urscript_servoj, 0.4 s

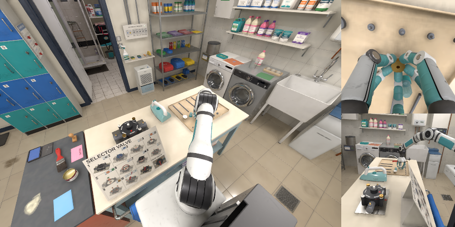R joints 48 65 59 0 56 -92, 525 -514 37, -1 1 -100, 71 70 0, 21, tips 0 -19 146, 17 -6 146, 10 15 145, -11 15 146, -18 -5 145. Torso joints 767. Base. Head -33 44. Camera 11 138 856, 59 -39 -70, -55 -83 0
servoj([0.8363, 1.1400, 1.0302, 0.0008, 0.9789, -1.6113])
rq_move(220)
set_thumb([0.000, -0.019, 0.146])
set_index([0.017, -0.006, 0.146])
set_middle([0.010, 0.015, 0.145])
set_ring([-0.011, 0.015, 0.146])
set_little([-0.018, -0.005, 0.145])
set_torso([0.767])
set_base([0.000, 0.000, 0.0000])
set_head([-0.5842, 0.7765])

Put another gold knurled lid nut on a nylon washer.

servoj([0.7811, 0.9375, 1.2161, -0.0002, 0.9955, -1.7016])
rq_move(244)
set_thumb([0.000, -0.004, 0.137])
set_index([-0.004, 0.001, 0.133])
set_middle([0.001, 0.000, 0.134])
set_ring([0.001, -0.003, 0.132])
set_little([0.000, 0.001, 0.134])
set_base([0.000, 0.000, -0.0001])
